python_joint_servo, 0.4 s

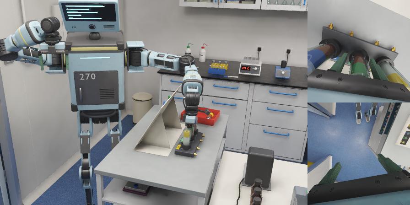R joints 122 38 -73 101 -66 115 -110, 389 -187 431, 0 0 -100, 0 100 0, 110. L joints 99 63 -109 76 -85 71 82, 480 500 66, -1 0 -100, 94 -35 -1, 66. Torso joints 506. Base. Camera 1971 82 840, -92 13 -36, 14 99 1
right.servo_j([2.123, 0.667, -1.276, 1.754, -1.147, 2.007, -1.915])
right.gripper.move(0.110)
left.servo_j([1.735, 1.098, -1.906, 1.334, -1.491, 1.235, 1.435])
left.gripper.move(0.066)
torso.move(0.506)
base.move(0.000, 0.000, 0.000)

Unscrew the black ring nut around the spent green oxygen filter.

left.servo_j([1.716, 1.101, -1.877, 1.338, -1.507, 1.243, 0.523])
